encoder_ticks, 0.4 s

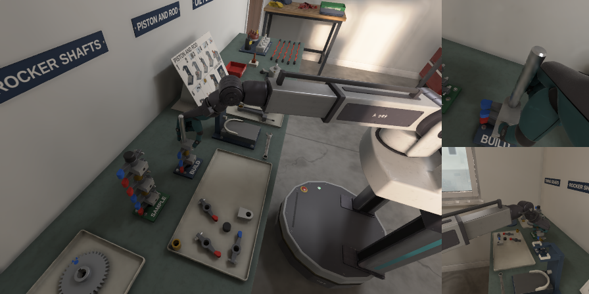R joints -23 96 173 -4 -55 38, 768 329 144, 4 36 -93, 99 -12 0, 26, tips 14 14 122, 15 76 123, 7 32 70, -8 29 65, -17 31 56. Torso joints 555. Base. Camera 499 749 624, 22 -66 -72, -93 -36 4
1785,3142,173,2006,1428,2486,26,14,14,122,15,76,123,7,32,70,-8,29,65,-17,31,56,555,0,0,2048

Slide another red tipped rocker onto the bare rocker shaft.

1800,3164,153,2040,1409,2433,35,14,9,122,15,84,123,6,35,84,-9,30,72,-18,31,65,555,0,0,2048
